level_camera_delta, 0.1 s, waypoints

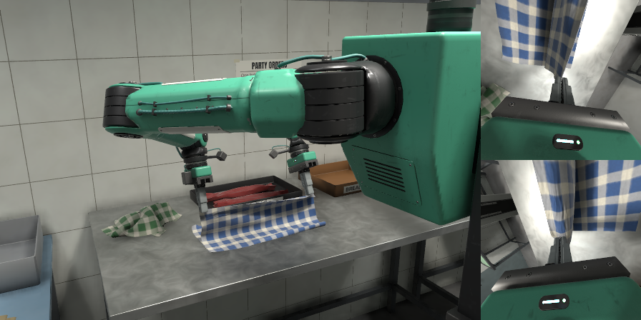R 214 462 1253, 20 90 -39, -40 44 80, 2. L -119 450 1097, 13 96 -26, 43 -29 -86, 2. Base. Camera 567, -1 27 96, 100 3 0

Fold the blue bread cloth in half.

R494504512502500501502 L494513511499500499502 B500500500
